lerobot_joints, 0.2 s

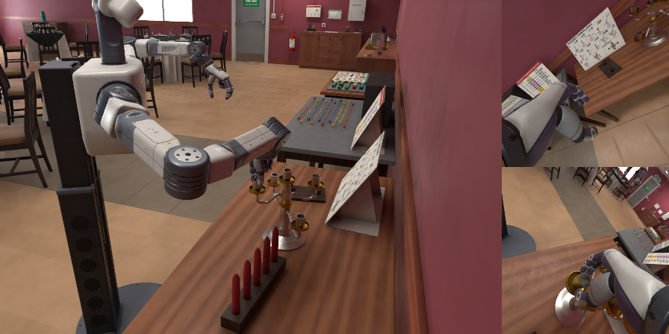R joints 65 60 -68 104 108 -70 -57, 473 -209 234, 1 0 -100, -6 100 0, 36, tips 15 21 125, 24 72 125, 6 72 125, -10 40 65, -21 39 59. L joints 38 105 -32 120 106 -54 -4, 429 400 373, 0 0 -100, -91 42 0, 55, tips 15 -12 125, 24 -82 125, 6 -82 126, -10 -40 66, -21 -39 59. Torso joints 720. Base. Camera 223 -1291 769, 19 90 -40, 98 -20 2
{"right_j1.pos": 65.1, "right_j2.pos": 60.0, "right_j3.pos": -68.5, "right_j4.pos": 104.3, "right_j5.pos": 108.1, "right_j6.pos": -70.2, "right_j7.pos": -56.5, "right_grip.pos": 37, "right_thumb_x.pos": 14.9, "right_thumb_y.pos": 21.1, "right_thumb_z.pos": 124.5, "right_index_x.pos": 23.7, "right_index_y.pos": 71.8, "right_index_z.pos": 125.3, "right_middle_x.pos": 5.9, "right_middle_y.pos": 72.4, "right_middle_z.pos": 125.1, "right_ring_x.pos": -9.6, "right_ring_y.pos": 39.8, "right_ring_z.pos": 65.2, "right_little_x.pos": -21.4, "right_little_y.pos": 39.1, "right_little_z.pos": 59.5, "left_j1.pos": 38.4, "left_j2.pos": 104.6, "left_j3.pos": -31.9, "left_j4.pos": 119.9, "left_j5.pos": 106.1, "left_j6.pos": -53.8, "left_j7.pos": -4.4, "left_grip.pos": 58, "left_thumb_x.pos": 14.7, "left_thumb_y.pos": -12.1, "left_thumb_z.pos": 124.7, "left_index_x.pos": 24.1, "left_index_y.pos": -82.2, "left_index_z.pos": 125.4, "left_middle_x.pos": 6.4, "left_middle_y.pos": -82.4, "left_middle_z.pos": 125.6, "left_ring_x.pos": -10.2, "left_ring_y.pos": -40.4, "left_ring_z.pos": 66.0, "left_little_x.pos": -21.2, "left_little_y.pos": -39.4, "left_little_z.pos": 59.2, "t1.pos": 720.1, "forward.pos": 0.0, "left.pos": 0.0, "turn_left.pos": 0.0}

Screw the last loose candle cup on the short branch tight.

{"right_j1.pos": 67.8, "right_j2.pos": 52.1, "right_j3.pos": -69.4, "right_j4.pos": 95.0, "right_j5.pos": 113.0, "right_j6.pos": -86.8, "right_j7.pos": -79.3, "right_grip.pos": 37, "right_thumb_x.pos": 14.7, "right_thumb_y.pos": 20.8, "right_thumb_z.pos": 124.6, "right_index_x.pos": 23.6, "right_index_y.pos": 71.3, "right_index_z.pos": 125.3, "right_middle_x.pos": 5.9, "right_middle_y.pos": 72.4, "right_middle_z.pos": 125.0, "right_ring_x.pos": -9.7, "right_ring_y.pos": 40.3, "right_ring_z.pos": 65.6, "right_little_x.pos": -21.1, "right_little_y.pos": 39.2, "right_little_z.pos": 58.9, "left_j1.pos": 38.4, "left_j2.pos": 104.6, "left_j3.pos": -32.0, "left_j4.pos": 119.9, "left_j5.pos": 106.2, "left_j6.pos": -53.7, "left_j7.pos": -4.5, "left_grip.pos": 58, "left_thumb_x.pos": 14.6, "left_thumb_y.pos": -12.1, "left_thumb_z.pos": 124.8, "left_index_x.pos": 24.1, "left_index_y.pos": -82.3, "left_index_z.pos": 125.3, "left_middle_x.pos": 6.3, "left_middle_y.pos": -82.4, "left_middle_z.pos": 125.6, "left_ring_x.pos": -10.3, "left_ring_y.pos": -40.3, "left_ring_z.pos": 66.0, "left_little_x.pos": -21.6, "left_little_y.pos": -39.4, "left_little_z.pos": 58.5, "t1.pos": 720.1, "forward.pos": 0.0, "left.pos": 0.0, "turn_left.pos": 0.0}
